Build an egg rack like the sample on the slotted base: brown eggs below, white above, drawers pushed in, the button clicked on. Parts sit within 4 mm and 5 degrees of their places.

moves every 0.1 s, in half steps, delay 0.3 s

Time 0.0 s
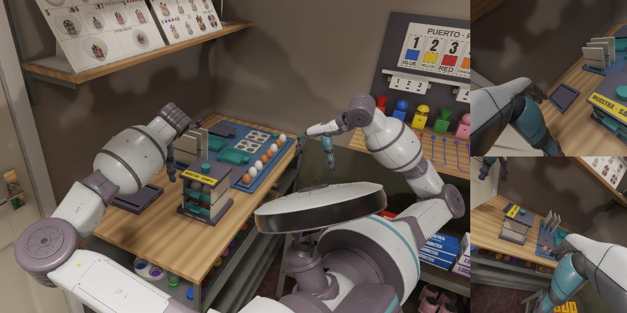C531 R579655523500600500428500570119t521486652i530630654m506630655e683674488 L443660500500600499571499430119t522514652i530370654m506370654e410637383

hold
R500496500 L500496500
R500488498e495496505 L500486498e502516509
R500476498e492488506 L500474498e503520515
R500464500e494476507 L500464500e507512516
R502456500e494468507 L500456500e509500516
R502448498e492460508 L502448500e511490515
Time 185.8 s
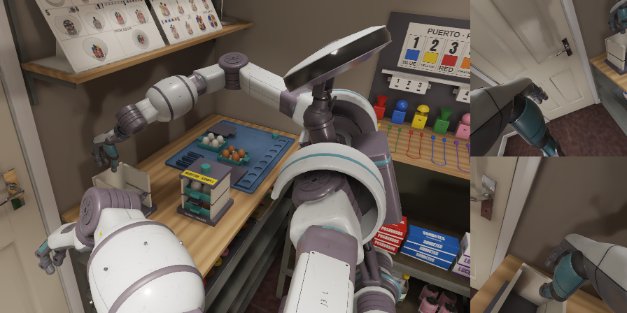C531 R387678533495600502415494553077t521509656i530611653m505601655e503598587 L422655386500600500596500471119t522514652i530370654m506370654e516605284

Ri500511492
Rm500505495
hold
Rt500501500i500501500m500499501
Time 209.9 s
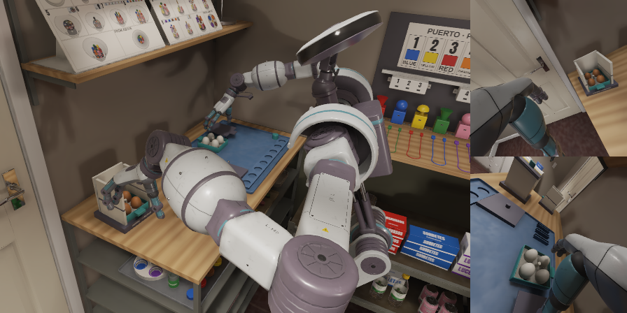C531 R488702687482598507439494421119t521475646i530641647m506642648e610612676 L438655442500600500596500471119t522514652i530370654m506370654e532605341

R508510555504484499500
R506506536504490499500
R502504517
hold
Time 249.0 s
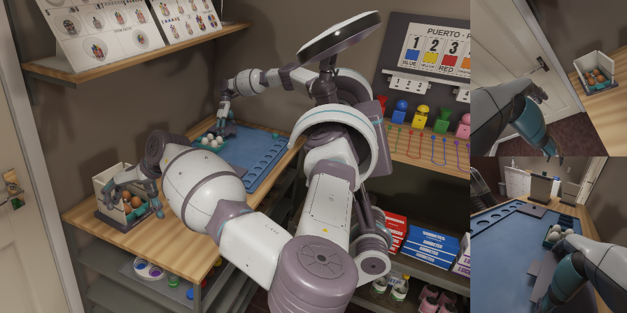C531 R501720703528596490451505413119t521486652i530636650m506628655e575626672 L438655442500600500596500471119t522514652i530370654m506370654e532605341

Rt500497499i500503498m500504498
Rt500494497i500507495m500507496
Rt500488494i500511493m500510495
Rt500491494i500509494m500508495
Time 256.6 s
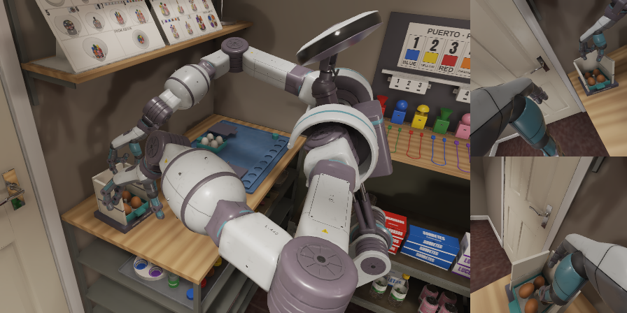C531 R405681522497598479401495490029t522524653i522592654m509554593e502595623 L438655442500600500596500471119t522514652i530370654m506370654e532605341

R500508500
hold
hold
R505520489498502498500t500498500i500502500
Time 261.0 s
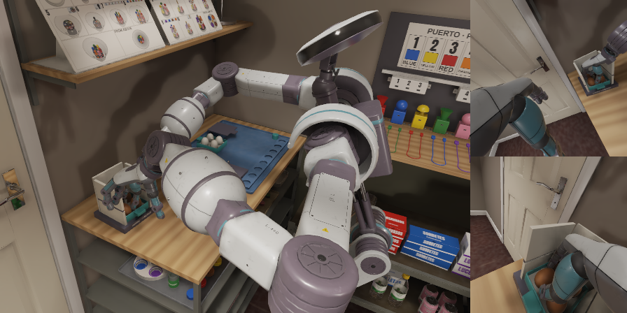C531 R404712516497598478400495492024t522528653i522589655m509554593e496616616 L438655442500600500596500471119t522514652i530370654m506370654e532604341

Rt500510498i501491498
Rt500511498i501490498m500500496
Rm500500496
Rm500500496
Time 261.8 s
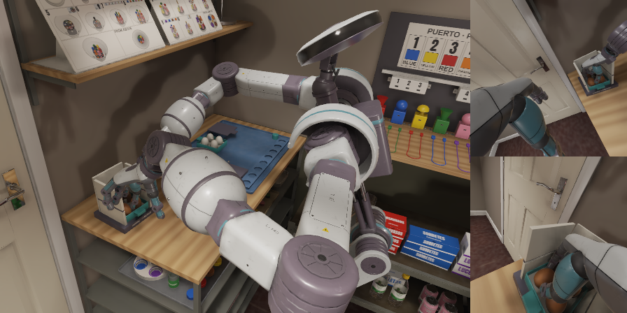C531 R404711516497598478400495492019t521531653i522586654m509554585e496616616 L438655442500600500596500471119t522514652i530370654m506370654e532604341

R502486500
R502478500
R504474501t501502500i500499501m500501499
R503470503t500500501i500500501m500501501
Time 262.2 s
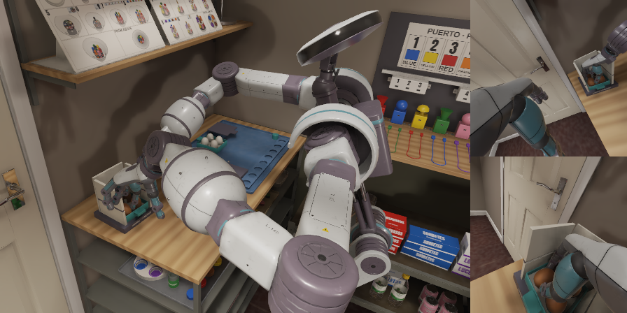C531 R404710516497598478400495492016t521533653i523584654m509554581e496615616 L438655442500600500596500471119t522514652i530370654m506370654e532604341

R503468503t499500500i500499500m500500501
R503468503t499497501i500502501m500499513e503472505
R502476502t499501501i500499501
Rt500502501
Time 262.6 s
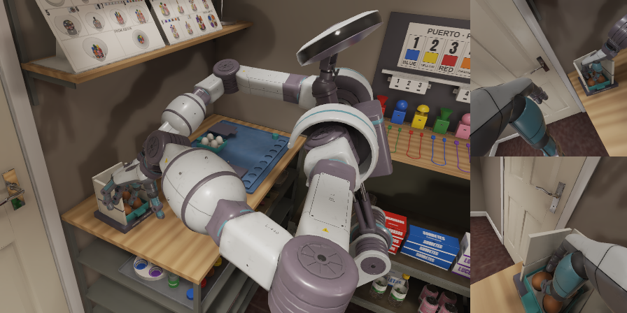C531 R405705516497598478400495492011t522537652i523580654m509556580e497612618 L438655442500600500596500471119t522514652i530370654m506370654e532604341

Rt500504500i500496500
Rt500505500i500495500
Rt500504500
Rt500504500i501495500
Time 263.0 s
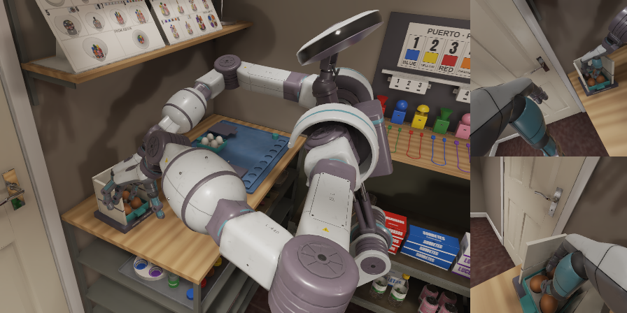C531 R405701517497598478400495492008t522538653i523579655m509554592e498609618 L438655442500600500596500471119t522514652i530370654m506370654e532604341

Rt500504500i501495500
Rt500504500i501495500
Rt499504500i500495500
Rt499504500i500495500
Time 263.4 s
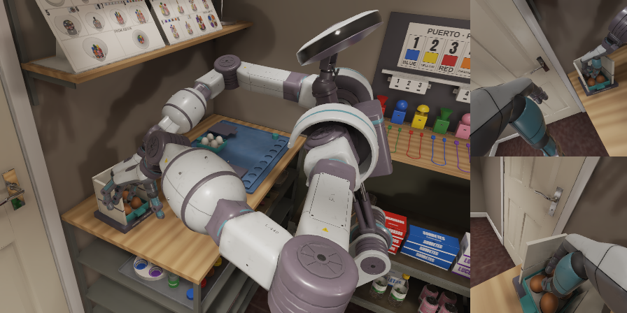C531 R405701517497598478400495492001t522543653i524574655m509554593e498609618 L438655442500600500596500471119t522514652i530370654m506370654e532604341

R500504500t500496500i499505500
R500514498t500491500i499510500
R498516498t500488500i498513500
R498510500t500488500i498512500
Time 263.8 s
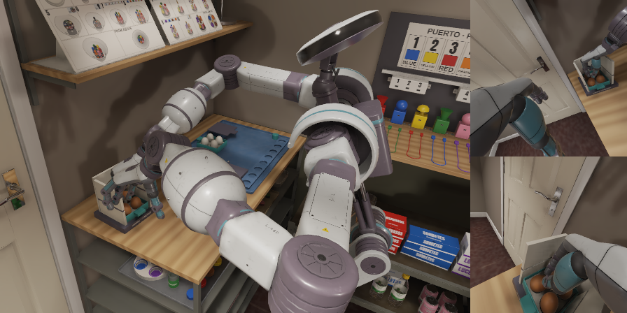C531 R405701517497598478400495492000t521547653i525568655m509554593e497609618 L438655442500600500596500471119t522514652i530370654m506370654e532604341

R498502500498500500500t500488500i498511500
Rt501488500i499511500
Rt500492500
hold
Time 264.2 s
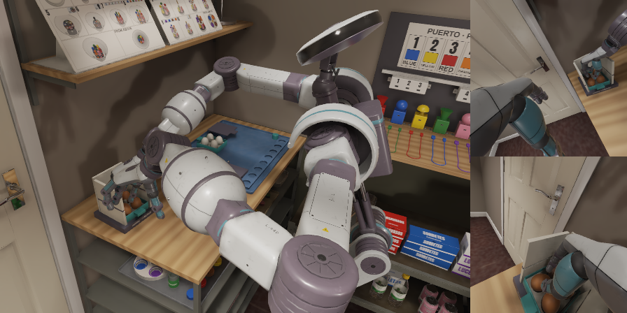C531 R405703516497598478400496492014t521534653i523583655m509554593e497611618 L438655442500600500596500471119t522514652i530370654m506370654e532604341

hold
hold
hold
R500508500500500498500t500501500i500499500
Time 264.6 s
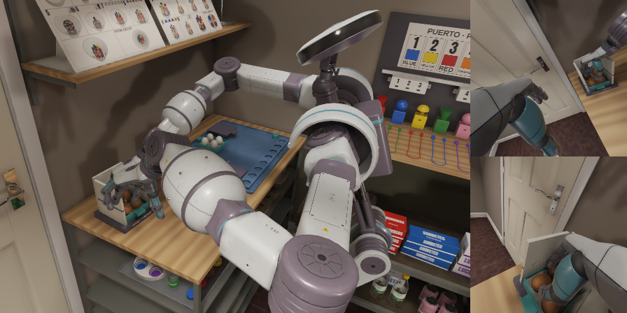C531 R405703516498597477400496492028t521524653i522592655m509554593e497611618 L438655442500600500596500471119t522514652i530370654m506370654e532604341

R500514498501498496500
R501518496499498494500
R498514498499498496500
R498510500
R500502500
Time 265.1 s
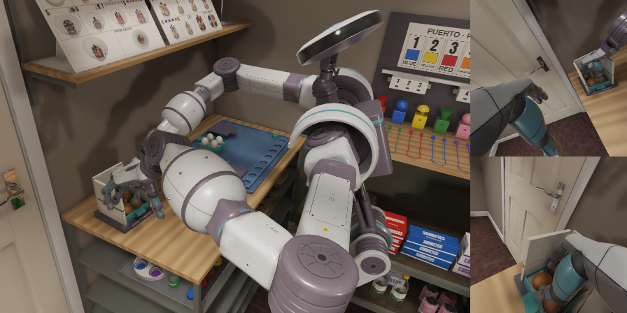C531 R405706516500597478400498491027t521525653i522591655m509554593e497612617 L438655442500600500596500471119t522514652i530370654m506370654e532604341

hold
hold
hold
R500502500
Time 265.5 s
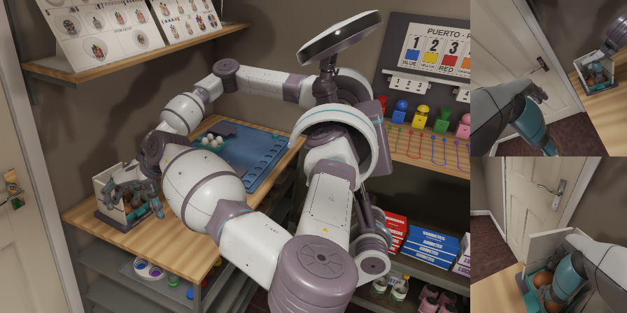C531 R405707516501597477400499491027t521525653i522591655m509554593e496612616 L438655442500600500596500471119t522514652i530370654m506370654e532604341

R500506500
R498510500
R498510500
R498510498e495498493
R500510498e495498493
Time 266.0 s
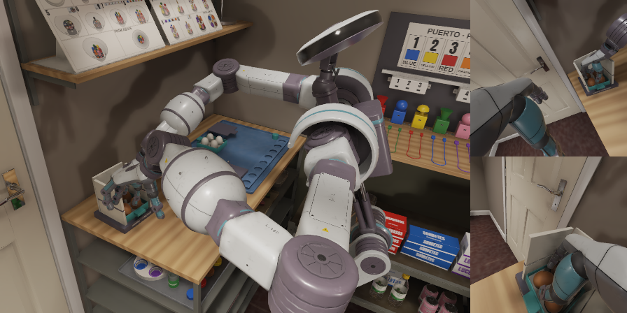C531 R405708516501597477400499491027t521525653i522591655m509554593e496613616 L438655442500600500596500471119t522514652i530370654m506370654e532604341

R500510498e497504495
R500512500e498508498
R498512500e497508495
R498510500e497508495
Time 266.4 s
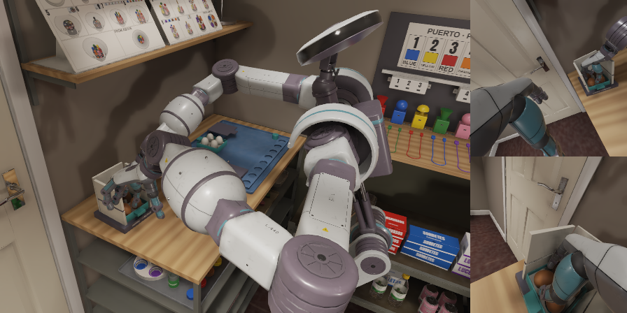C531 R405710515501597477400499491027t521525653i522591655m509554593e496614615 L438655442500600500596500471119t522514652i530370654m506370654e532604341

R498510500e500508498
R500510500e498508498
R500510500e498506498
R500500500e502500502
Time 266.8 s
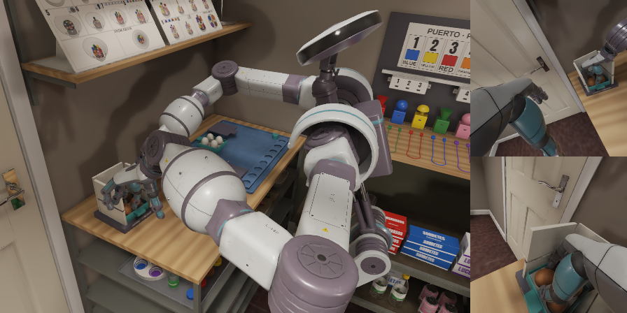C531 R404712515501597477400499491027t521526653i522591655m509554593e496615615 L438655442500600500596500471119t522514652i530370654m506370654e532604341

R500498500e503502505
Re503504505
hold
hold
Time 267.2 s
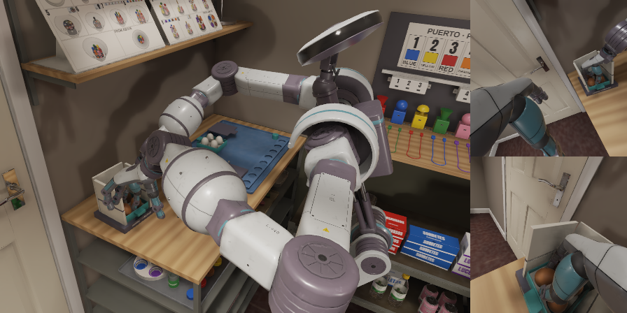C531 R404712515502598478400500491026t521526653i522591655m509554593e495615614 L438655442500600500596500471119t522514652i530370654m506370654e532604341

hold
R498500500500500500500i500497499
R498500502t500504500i500494499m500500499
R498500502t500501500i500498500m499500500
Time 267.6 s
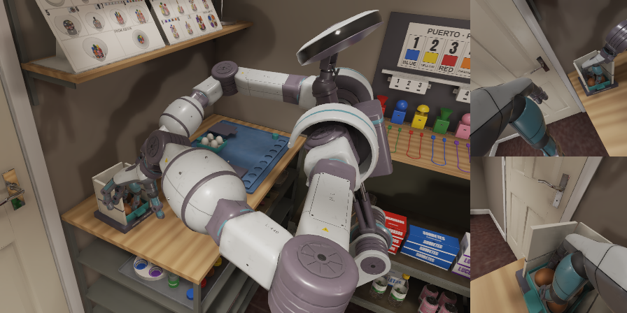C531 R404712515501597477400499491027t521526653i522591655m509554593e496615614 L438655442500600500596500471119t522514652i530370654m506370654e532604341

Rt500502500i500499500
Ri500501500m500500501
hold
hold
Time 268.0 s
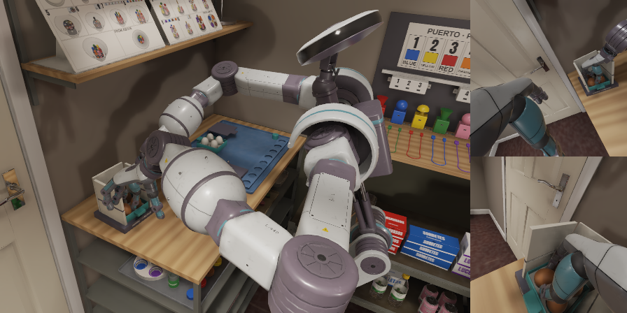C531 R404712515501597477400499491023t521527653i522588655m508554592e495615614 L438655442500600500596500471119t522514652i530370654m506370654e532604341

R500502500
R500504500
R500506500
R498508500
hold
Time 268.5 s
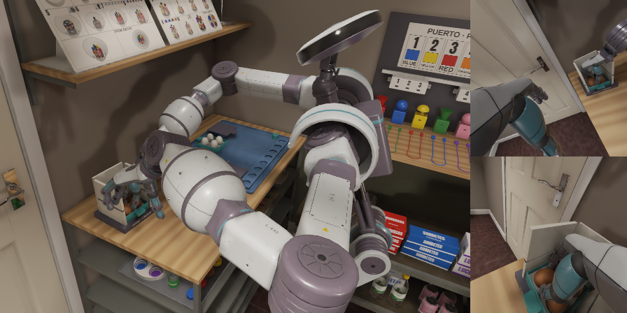C531 R404712515501597478400499491023t521528653i522588655m509554593e495615614 L438655442500600500596500471119t522514652i530370654m506370654e532604341

R500500500
hold
hold
hold
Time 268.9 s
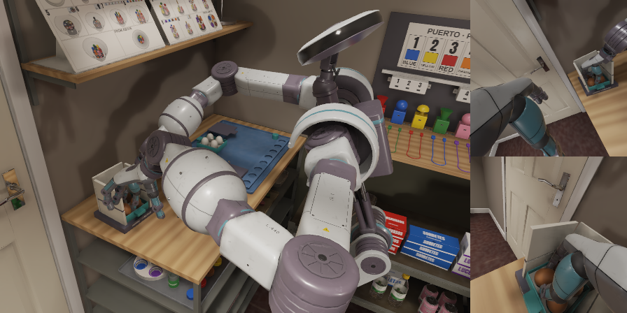C531 R404712515502598478400500491023t521528653i522588655m509554593e495615614 L438655442500600500596500471119t522514652i530370654m506370654e532604341

hold
hold
R498502500502502498500
R498500500505504497500
R498500498507506495500
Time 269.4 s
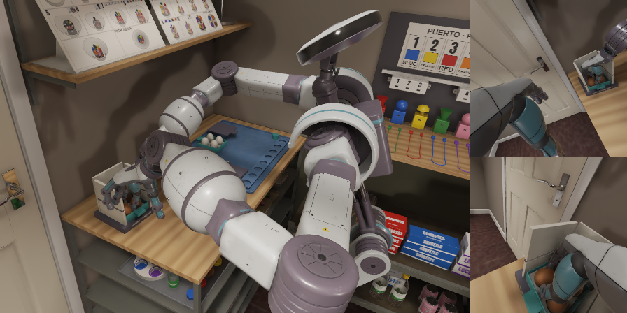C531 R404712515502597478400500491023t521528653i522588655m509554593e495615614 L438655442500600500596500471119t522514652i530370654m506370654e532604341

hold
R500504498502502498500
R500506500
hold
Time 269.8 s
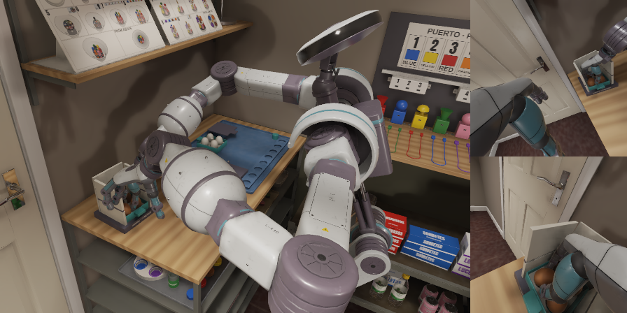C531 R404712515503598481400502494023t521528653i522588655m509554593e494614612 L438655442500600500596500471119t522514652i530370654m506370654e532604341

hold
hold
Ri500498500
Ri500496500
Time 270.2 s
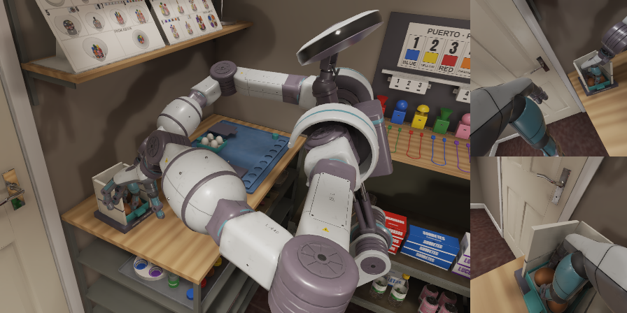C531 R404713515503598482400502494023t521528653i522588655m509554593e494614611 L438655442500600500596500471119t522514652i530370654m506370654e532604341

hold
Rt500502500i500499500
Rt501506499i501497499m500500498
Rt501510498i501493498m500499496
Rt501510498i501492498
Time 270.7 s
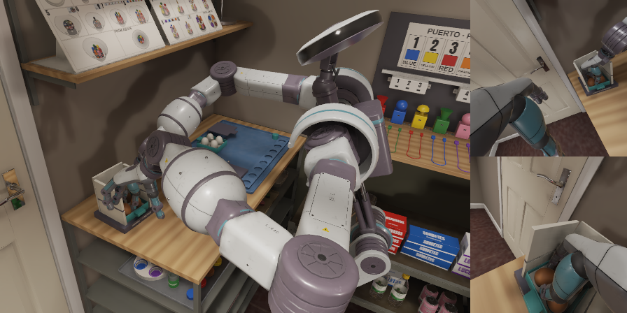C531 R404713515503598482400502494023t521528653i522587655m509554593e494614611 L438655442500600500596500471119t522514652i530370654m506370654e532604341

Rt501508499i501493499m500500496
Rt500506499i500494499m500500496
Rt501507499i501493499m500500496
Rt501508499i501492499m500500496
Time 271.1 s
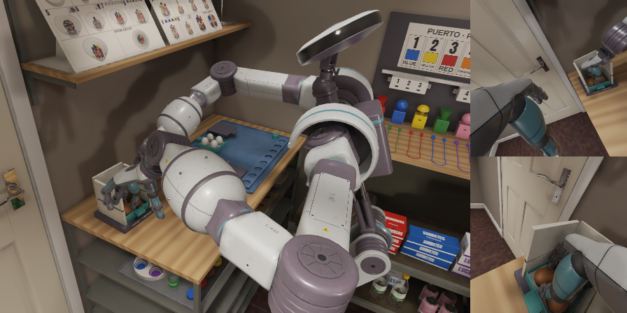C531 R404713515503598482400502494020t521529653i523586654m509554588e494614611 L438655442500600500596500471119t522514652i530370654m506370654e532604341

R500498500t500504499i500496499m500500496
R500492500
R502482500i500497499m500501498
R502476500m500501500
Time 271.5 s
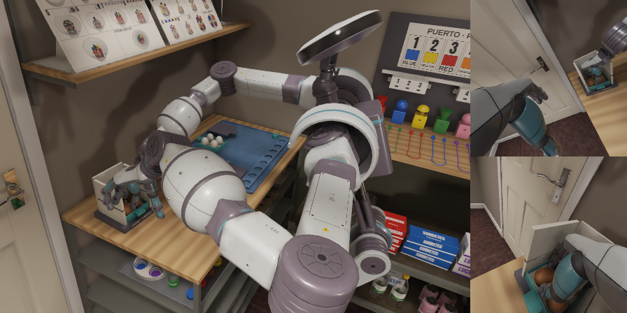C531 R404713515504598482400503494020t521529653i522586654m509554583e494614611 L438655442500600500596500471119t522514652i530370654m506370654e532604341

R504472501t500503500i500498500
R503466503m500500501e503472505
R503464503
R503468503t500503500i500497500m500500501
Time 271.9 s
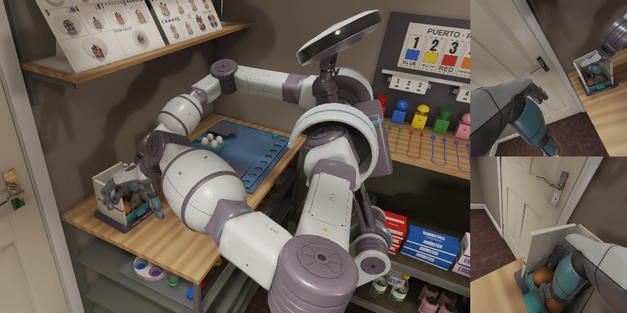C531 R405708515504598482400503494018t521532653i523585654m509555582e495612613 L438655442500600500596500471119t522514652i530370654m506370654e532604341

R504482501t500499501i500502501m500500510
Rt500502501i500499501
R500498502t500504500i500497500
Rt500506500i501494500
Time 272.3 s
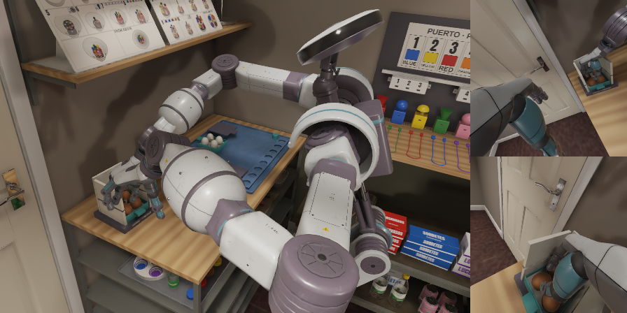C531 R405702516503598482400502494015t522534653i523583654m509554585e495607614 L438655442500600500596500471119t522514652i530370654m506370654e532604341

R500500500t500505500i501494500
Rt500504500i501495500
Rt500505500i500495500
Ri500495500
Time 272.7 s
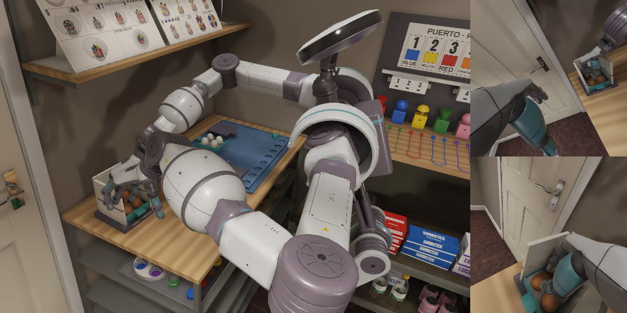C531 R405702516504598482400503494008t522538653i524579655m509555592e495607614 L438655442500600500596500471119t522514652i530370654m506370654e532604341

Rt499505500i500495500
Rt500505500i501495500
Rt500505500i501495500
Rt500503500
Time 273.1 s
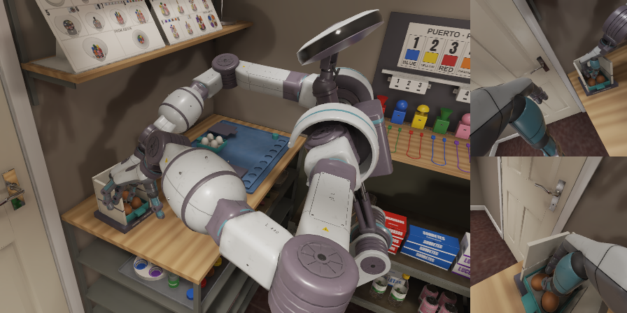C531 R405702516504598482400503494000t522543653i524573655m509555593e495607614 L438655442500600500596500471119t522514652i530370654m506370654e532604341

Rt500495500i499505500
Rt500490500i499510500
Rt500488500i498512500
Rt500488500i499512500
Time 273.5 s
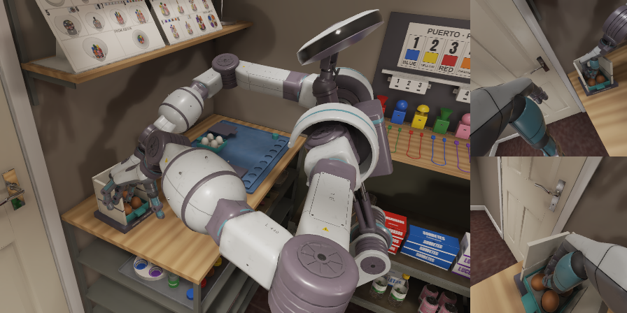C531 R405702516504598482400503494000t521547654i525569655m509555593e495607614 L438655442500600500596500471119t522514652i530370654m506370654e532604341

Rt500488500i499511500
Rt500489500i499510500
hold
hold
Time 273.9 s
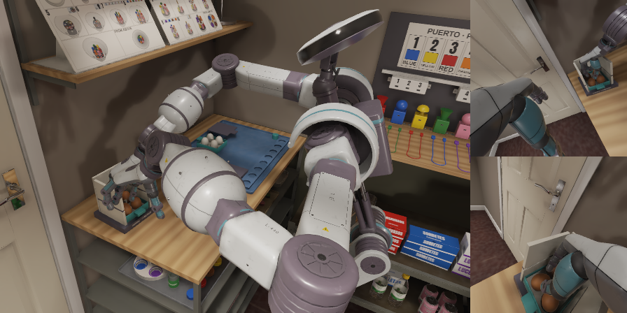C531 R405702516504598482400503494017t521532654i523585655m509555593e495607614 L438655442500600500596500471119t522514652i530370654m506370654e532604341

hold
hold
hold
hold
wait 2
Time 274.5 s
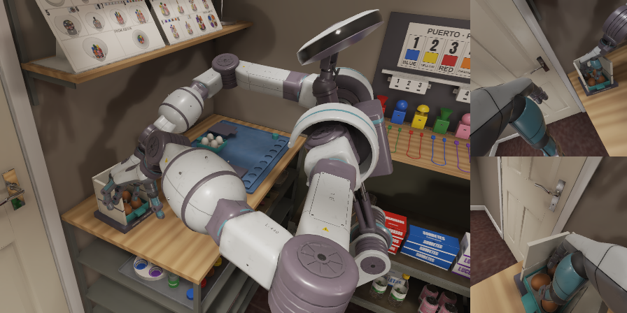C531 R405702516504598482400503494028t521525654i522591655m509555593e495607614 L438655442500600500596500471119t522514652i530370654m506370654e532604341

hold
R498510498t500502500i500498500
R497522497
R497528497
R497524497
R498516498
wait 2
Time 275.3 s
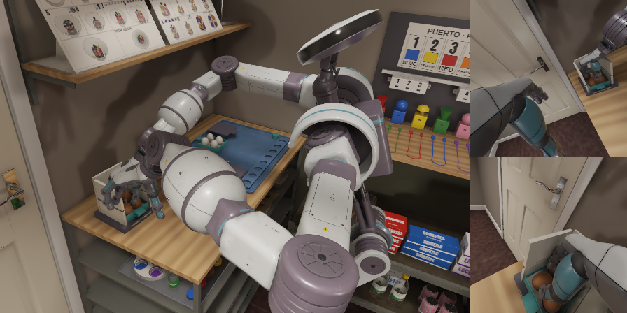C531 R405706516504598482400503494025t521527654i522589655m509555593e495610613 L438655442500600500596500471119t522514652i530370654m506370654e532604341

hold
hold
hold
R500504500
R498508500
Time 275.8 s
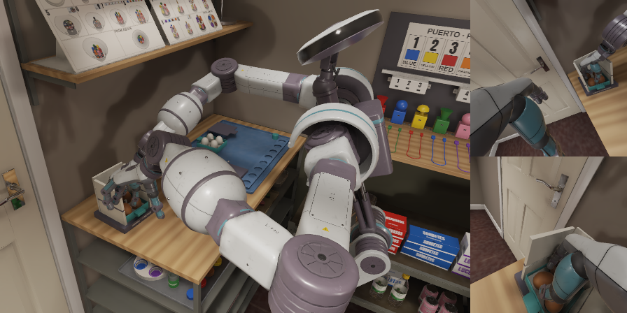C531 R405707515504598482400503494025t521527654i522589655m509555593e495611613 L438655442500600500596500471119t522514652i530370654m506370654e532604341

R498512500
R498512500
R500512498e495498493
R500510498e495498493
R498510498e497504495
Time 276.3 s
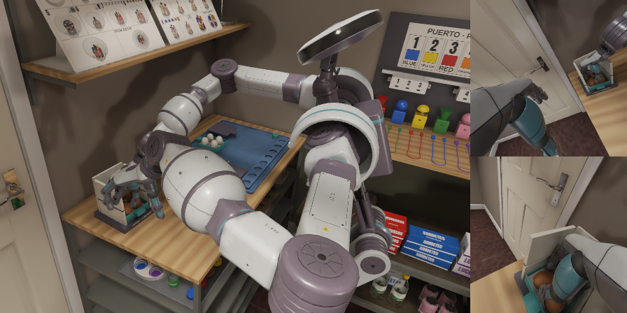C531 R404709515504598482400503494025t521527654i522589655m509555593e494613612 L438655442500600500596500471119t522514652i530370654m506370654e532604341

R498510500e500508498
R498510500e499508496
R498508500
hold
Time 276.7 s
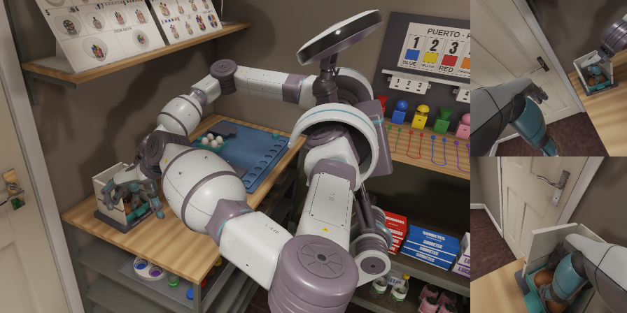C531 R404711515504598482400503494025t521527654i522589655m509555593e494613611 L438655442500600500596500471119t522514652i530370654m506370654e532604341

hold
hold
R500502502
hold
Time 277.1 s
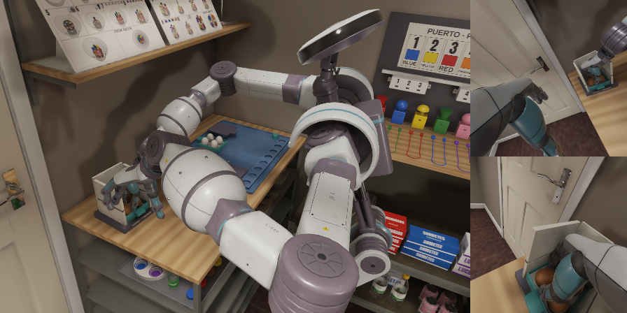C531 R404713515504598482400502494025t521527654i522589655m509555593e494614611 L438655442500600500596500471119t522514652i530370654m506370654e532604341

Rm499499501
hold
hold
R500502500
hold
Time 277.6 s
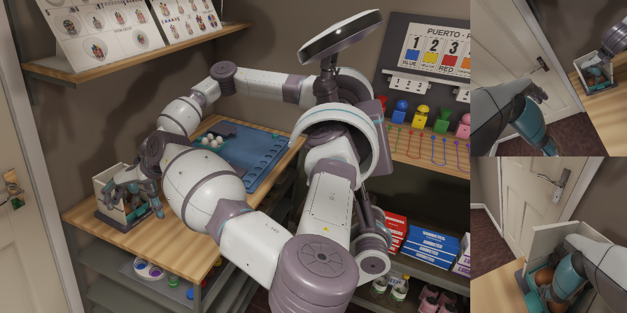C531 R404713515503598482400502494025t521527654i522589655m508554593e494614611 L438655442500600500596500471119t522514652i530370654m506370654e532604341

Rm501501499
hold
R502502498
R505502497
R509502496
R510500494
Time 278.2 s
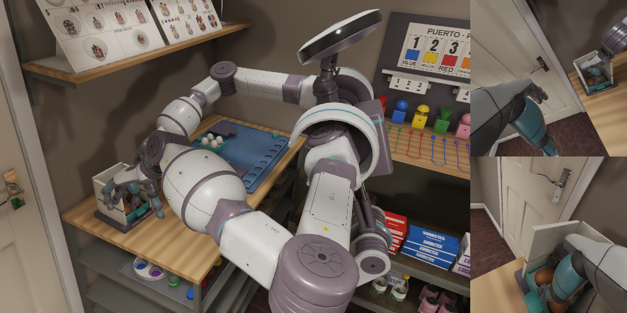C531 R404713515503598482400502494025t521527654i522589655m509555593e494614611 L438655442500600500596500471119t522514652i530370654m506370654e532604341

R512500492
R510502492i500500499
R510502494m499500501
R510500494t501499500
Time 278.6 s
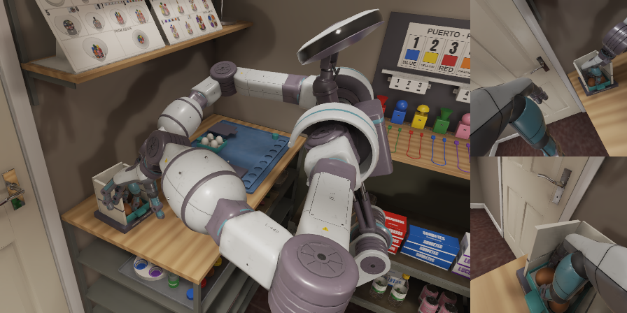C531 R405713514503598482400502494024t521527653i522589655m509555593e494614611 L438655442500600500596500471119t522514652i530370654m506370654e532604341

R510500494
R510500494
R510500494t501498500
R510500492
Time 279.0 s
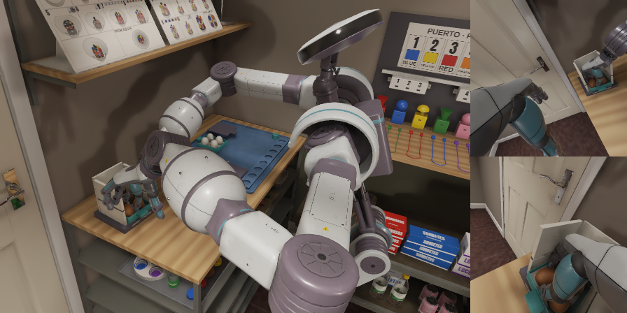C531 R407713513503598482400502494024t521527653i522589654m508555593e494615612 L438655442500600500596500471119t522514652i530370654m506370654e532604341

R510500494
R510500494
R510500494
R510500492e498492498
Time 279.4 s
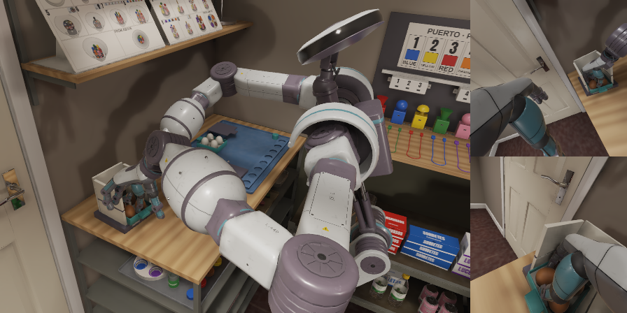C531 R410713511503598482400502494025t521527653i522589654m508555593e494615612 L438655442500600500596500471119t522514652i530370654m506370654e532604341

R510500494e497492497
R510500494e498496498
R512502494e500502500
R510500494m501500499
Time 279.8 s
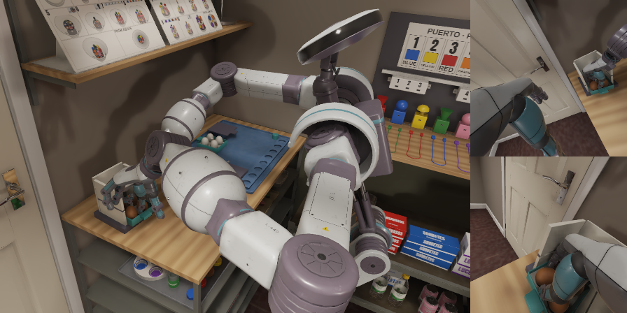C531 R411713510503598482400502494025t521527653i522589654m508555593e494614612 L438655442500600500596500471119t522514652i530370654m506370654e532604341

R512504494
R510500494t501500500i499501500
R507500495t501504500i500498500m500500499
Rt501507499i501495500m500499496
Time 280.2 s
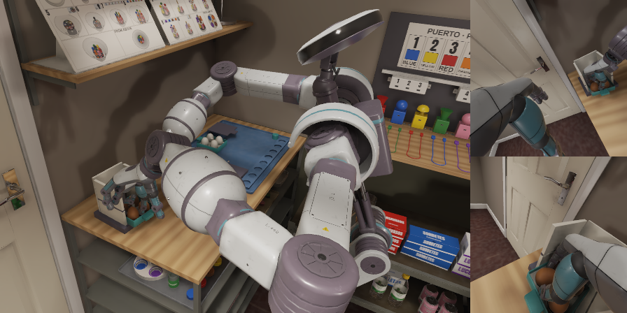C531 R414713509503598482400502494025t521527653i522589654m509555593e494615612 L438655442500600500596500471119t522514652i530370654m506370654e532604341

hold
Rm500500496
Rt500503500i500497500m500500496
Rt500502500i500498500m500500496
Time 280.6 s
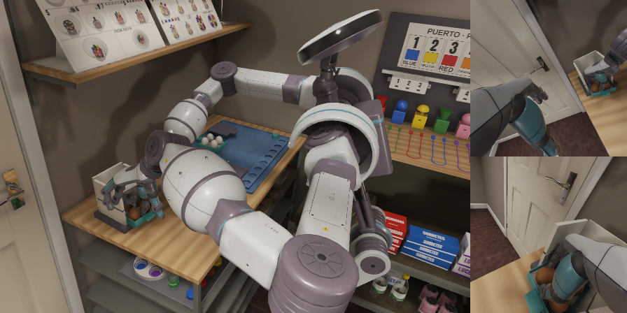C531 R415713509503598482400502494022t522529653i523588655m509554590e494615612 L438655442500600500596500471119t522514652i530370654m506370654e532604341

R500502498500496500500t500501500i500499500m500500498
R502502498499490504500t500501500m500500501
R502500498499488506500m500500503
R502500498499490506500m500500503
